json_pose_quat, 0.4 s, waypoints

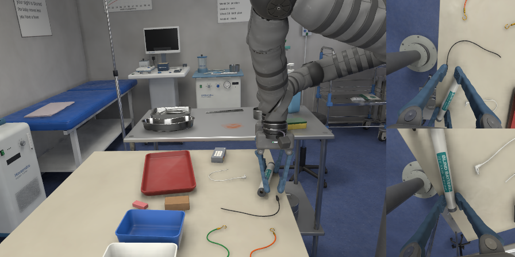R 414 143 19, 0 0 -100, 98 21 0, 24. L 342 305 43, -6 11 -99, 90 43 0, 20. Camera 76 1056 492, 55 -77 -32, -82 -57 -5
{"right": {"position": [0.414, 0.143, 0.019], "rotation": [0.001, -0.628, -0.778, 0.000], "gripper": 0.024}, "left": {"position": [0.342, 0.305, 0.043], "rotation": [0.053, -0.534, -0.843, -0.032], "gripper": 0.020}}

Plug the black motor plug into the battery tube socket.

{"right": {"gripper": 0.000}, "left": {"position": [0.328, 0.308, 0.019], "rotation": [0.076, -0.500, -0.862, -0.045]}}
